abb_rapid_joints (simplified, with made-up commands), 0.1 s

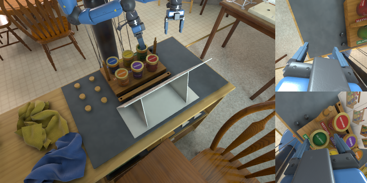R joints -50 -3 113 -10 -91 -21, 372 66 144, 35 13 -93, 88 -38 28, 84. L joints 25 -13 123 12 -101 -47, 374 303 142, 24 -11 -97, -42 -91 0, 84. Torso joints 777. Base. Camera 974 -313 723, -48 26 -84, 53 85 -4
T_ROB_R: MoveAbsJ [-49.7,-2.6,112.8,-10.4,-91.0,-20.9], v10, fine, tool0;
T_ROB_R: g_MoveTo 84.4;
T_ROB_L: MoveAbsJ [24.9,-12.7,123.4,11.9,-100.8,-46.6], v10, fine, tool0;
T_ROB_L: g_MoveTo 84.2;
Set_torso [777.4];
Set_base [0.0,0.0,0.0];

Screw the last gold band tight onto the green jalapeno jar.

T_ROB_R: MoveAbsJ [-47.1,2.7,108.6,-5.7,-100.3,-43.0], v300, fine, tool0;
T_ROB_L: MoveAbsJ [25.0,-12.7,123.4,11.9,-100.8,-46.6], v10, fine, tool0;
Set_base [0.1,0.1,0.0];
